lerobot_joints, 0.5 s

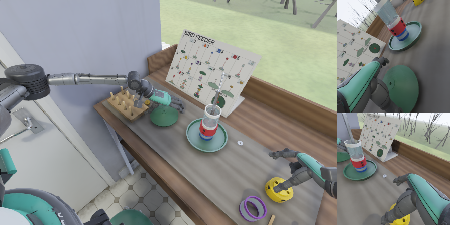R joints 61 56 -57 74 106 -61 -9, 564 -262 1048, -19 43 -88, 91 41 0, 95, tips 15 -9 124, 24 102 126, 6 101 125, -10 41 66, -21 40 59. L joints 72 57 -85 92 84 -42 -13, 543 204 974, 5 2 -100, -71 71 -2, 96, tips 15 36 106, 21 -129 107, 4 -131 108, -13 -130 104, -31 -125 83. Torso joints 365. Base. Camera 200 -159 1538, 48 47 -74, 69 -73 -1
{"right_j1.pos": 61.1, "right_j2.pos": 55.6, "right_j3.pos": -56.8, "right_j4.pos": 74.1, "right_j5.pos": 105.5, "right_j6.pos": -60.6, "right_j7.pos": -9.4, "right_grip.pos": 99, "right_thumb_x.pos": 15.3, "right_thumb_y.pos": -8.6, "right_thumb_z.pos": 124.1, "right_index_x.pos": 24.1, "right_index_y.pos": 101.8, "right_index_z.pos": 125.6, "right_middle_x.pos": 6.2, "right_middle_y.pos": 101.5, "right_middle_z.pos": 125.3, "right_ring_x.pos": -9.9, "right_ring_y.pos": 40.7, "right_ring_z.pos": 66.1, "right_little_x.pos": -21.1, "right_little_y.pos": 39.5, "right_little_z.pos": 59.2, "left_j1.pos": 72.2, "left_j2.pos": 56.9, "left_j3.pos": -84.6, "left_j4.pos": 92.3, "left_j5.pos": 84.1, "left_j6.pos": -41.7, "left_j7.pos": -12.6, "left_grip.pos": 100, "left_thumb_x.pos": 14.8, "left_thumb_y.pos": 36.4, "left_thumb_z.pos": 106.1, "left_index_x.pos": 21.3, "left_index_y.pos": -129.4, "left_index_z.pos": 107.1, "left_middle_x.pos": 4.0, "left_middle_y.pos": -130.5, "left_middle_z.pos": 107.9, "left_ring_x.pos": -12.5, "left_ring_y.pos": -130.4, "left_ring_z.pos": 104.2, "left_little_x.pos": -31.0, "left_little_y.pos": -125.1, "left_little_z.pos": 83.3, "t1.pos": 365.3, "forward.pos": 0.0, "left.pos": 0.0, "turn_left.pos": 0.0}

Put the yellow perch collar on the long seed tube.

{"right_j1.pos": 60.4, "right_j2.pos": 53.6, "right_j3.pos": -55.3, "right_j4.pos": 62.8, "right_j5.pos": 110.6, "right_j6.pos": -67.7, "right_j7.pos": -25.1, "right_grip.pos": 99, "right_thumb_x.pos": 15.3, "right_thumb_y.pos": -8.7, "right_thumb_z.pos": 124.6, "right_index_x.pos": 24.0, "right_index_y.pos": 101.8, "right_index_z.pos": 125.7, "right_middle_x.pos": 6.2, "right_middle_y.pos": 101.7, "right_middle_z.pos": 125.2, "right_ring_x.pos": -9.9, "right_ring_y.pos": 40.9, "right_ring_z.pos": 65.6, "right_little_x.pos": -20.8, "right_little_y.pos": 39.5, "right_little_z.pos": 59.2, "left_j1.pos": 72.2, "left_j2.pos": 56.9, "left_j3.pos": -84.6, "left_j4.pos": 92.2, "left_j5.pos": 84.1, "left_j6.pos": -41.6, "left_j7.pos": -12.7, "left_grip.pos": 100, "left_thumb_x.pos": 15.3, "left_thumb_y.pos": 36.3, "left_thumb_z.pos": 106.8, "left_index_x.pos": 21.2, "left_index_y.pos": -129.3, "left_index_z.pos": 106.9, "left_middle_x.pos": 3.9, "left_middle_y.pos": -130.5, "left_middle_z.pos": 107.8, "left_ring_x.pos": -12.5, "left_ring_y.pos": -130.6, "left_ring_z.pos": 104.1, "left_little_x.pos": -30.9, "left_little_y.pos": -125.2, "left_little_z.pos": 83.3, "t1.pos": 365.9, "forward.pos": -0.1, "left.pos": 0.1, "turn_left.pos": 0.0}
